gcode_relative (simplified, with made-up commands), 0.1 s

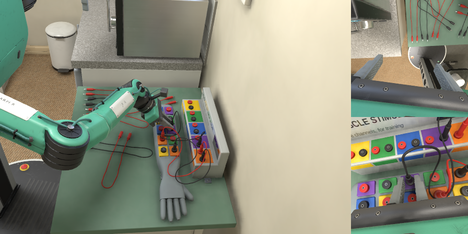R 682 68 89, 67 15 -73, 22 -97 1, 21. L 321 329 412, 0 0 -100, 0 -100 0, 110. Camera 731 -821 931, -2 74 -67, 99 12 10

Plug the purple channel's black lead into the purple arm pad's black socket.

T1 G91 G1 X0.0 Y0.0 Z0.0 A0.0 B0.0 C0.0 S24.5
